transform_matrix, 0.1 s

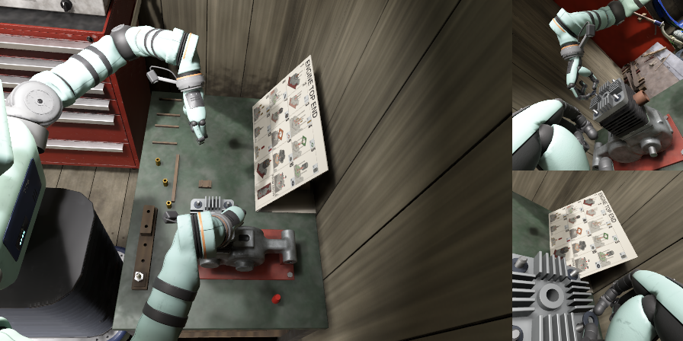R 557 -32 1047, 3 3 -100, 70 71 4, 6, tips 15 25 91, 16 50 92, 6 37 53. L 474 187 1082, 8 -20 -98, -37 91 -21, 15, tips 14 -20 90, 14 -58 91, 6 -36 62. Base. Camera 512 -331 1797, 12 51 -85, 99 -2 13
right matrix: -0.710 0.704 0.025 0.557 0.704 0.709 0.027 -0.032 0.001 0.037 -0.999 1.047; gripper: 0.006; thumb: 0.015 0.025 0.091; index: 0.016 0.050 0.092; middle: 0.006 0.037 0.053
left matrix: -0.926 -0.369 0.080 0.474 -0.378 0.905 -0.195 0.187 -0.001 -0.211 -0.977 1.082; gripper: 0.015; thumb: 0.014 -0.020 0.090; index: 0.014 -0.058 0.091; middle: 0.006 -0.036 0.062
base: 0.000 0.000 0.000

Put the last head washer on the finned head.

right matrix: -0.710 0.702 0.051 0.557 0.704 0.707 0.065 -0.033 0.010 0.082 -0.997 1.046; gripper: 0.000; thumb: 0.015 0.031 0.088; index: 0.016 0.044 0.089
left matrix: -0.926 -0.369 0.081 0.474 -0.378 0.905 -0.196 0.187 -0.001 -0.212 -0.977 1.082; middle: 0.006 -0.037 0.062
